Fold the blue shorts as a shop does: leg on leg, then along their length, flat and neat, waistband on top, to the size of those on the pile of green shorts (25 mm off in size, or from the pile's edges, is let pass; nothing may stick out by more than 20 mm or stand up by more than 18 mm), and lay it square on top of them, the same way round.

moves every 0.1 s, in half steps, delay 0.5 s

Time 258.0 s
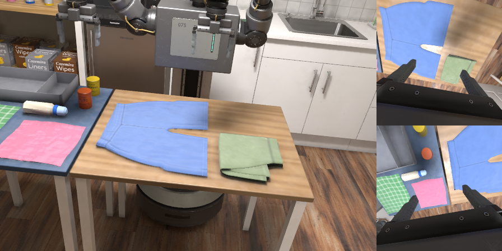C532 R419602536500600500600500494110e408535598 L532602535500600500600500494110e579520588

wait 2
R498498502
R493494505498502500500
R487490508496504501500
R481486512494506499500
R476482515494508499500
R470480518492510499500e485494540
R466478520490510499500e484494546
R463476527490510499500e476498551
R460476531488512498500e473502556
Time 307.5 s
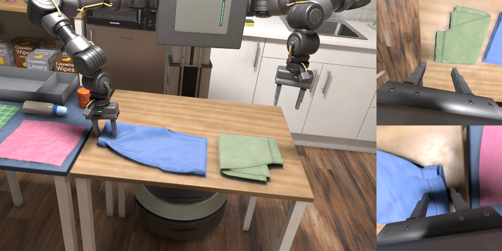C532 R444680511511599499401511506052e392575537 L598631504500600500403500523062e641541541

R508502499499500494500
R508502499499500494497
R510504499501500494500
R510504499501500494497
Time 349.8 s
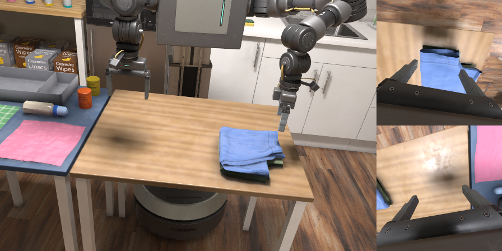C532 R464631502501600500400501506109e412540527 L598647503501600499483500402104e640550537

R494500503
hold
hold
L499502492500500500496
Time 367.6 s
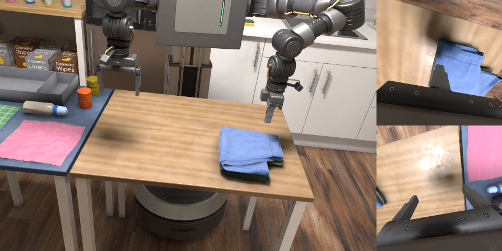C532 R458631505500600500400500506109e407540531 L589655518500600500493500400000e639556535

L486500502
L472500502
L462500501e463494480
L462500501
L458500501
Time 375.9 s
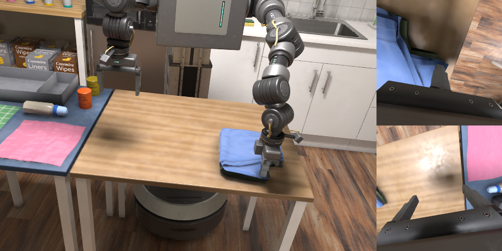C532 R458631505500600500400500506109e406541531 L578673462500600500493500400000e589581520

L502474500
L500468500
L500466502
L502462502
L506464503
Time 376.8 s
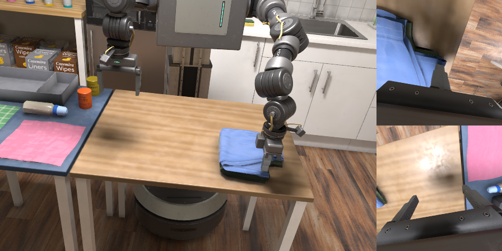C532 R458631505500600500400500506109e406541531 L579665462500600500493500400000e593574520

L504492503
L502496502
hold
hold
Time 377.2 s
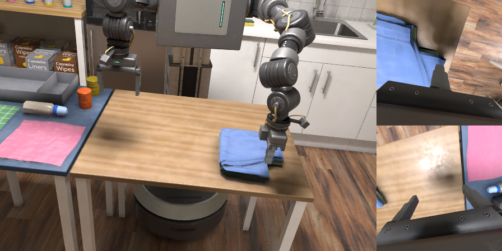C532 R458631505500600500400500506109e406541531 L581659463500600500494500400000e597569520

L507490505500500500510
L511478511500500500520
L518468514
L518466518500500500521
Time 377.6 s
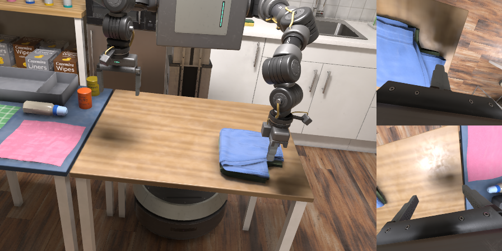C532 R458631505500600500400500506109e406541531 L581658463500600500493500400000e598568520

L523460523
L528456527500500500524
L532452532
L535450540502500502520
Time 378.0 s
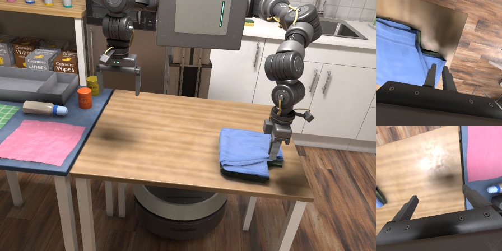C532 R458631505500600500400500506109e406541531 L583654465500600500493500400020e603565521

L540450545e562456528
L543452549500500500511e563444536
L543454555e564446540
L542456559502500500510
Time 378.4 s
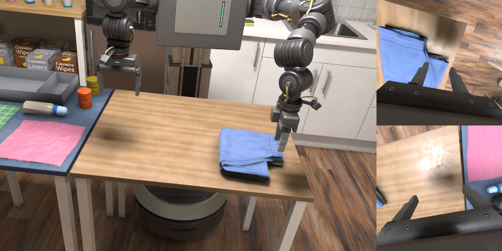C532 R458631505500600500400500506109e406541531 L589645471500600499493499400058e614557524

L544460559
L541464555500500500508e556468545
L537470552500500500500e550470544
L533476550502500500506e543478541
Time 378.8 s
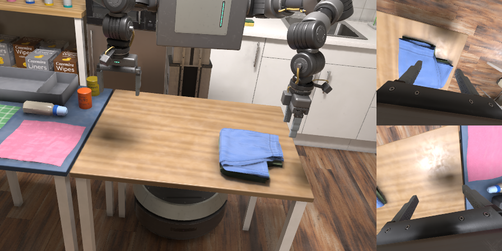C532 R458631505500600500400500506109e406541531 L597635481500600499493499400082e628547532

L528480545e537486534
L525486537502500500504e532490530
L520488532e528490527
L518492528e521488524
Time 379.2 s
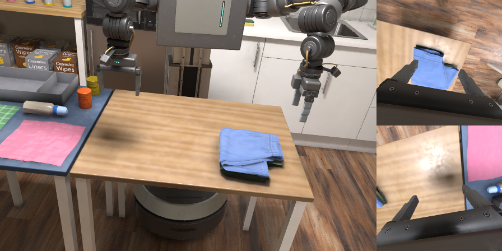C532 R458631505500600500400500506109e406541531 L606627492500600499494499400100e640540541

L510494517e510488515
hold
hold
hold
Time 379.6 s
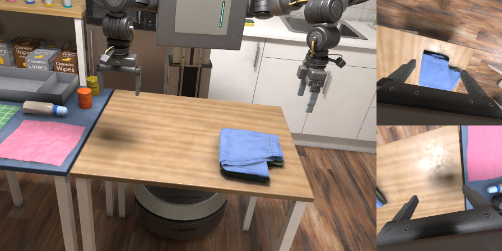C532 R458631505500600500400500506109e406541531 L611624501500600500493500400110e647538548

hold
hold
hold
hold
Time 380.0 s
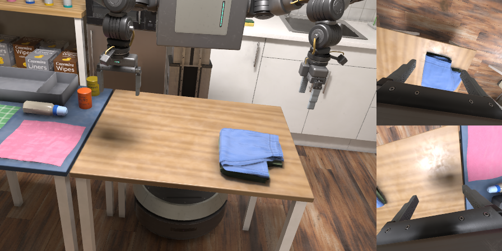C532 R458631505500600500400500506109e406541531 L613623503500600500494500400110e648536550

hold
hold
hold
hold
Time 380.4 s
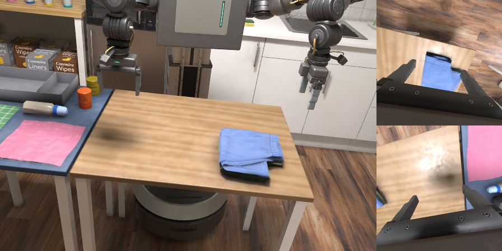C532 R458631505500600500400500506109e406541531 L613623503500600500494500400110e648536549

hold
hold
hold
hold
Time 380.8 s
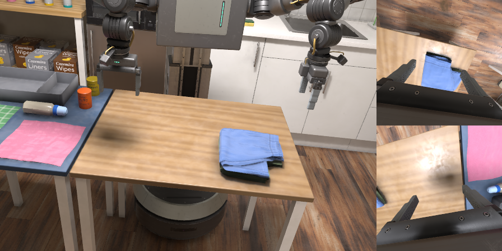C532 R458631505500600500400500506109e406541531 L613623503500600500493500400110e648536549

hold
hold
hold
hold
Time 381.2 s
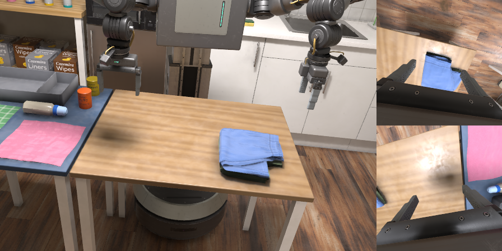C532 R458631505500600500400500506109e406541531 L613623503500600500493500400110e648536549

done
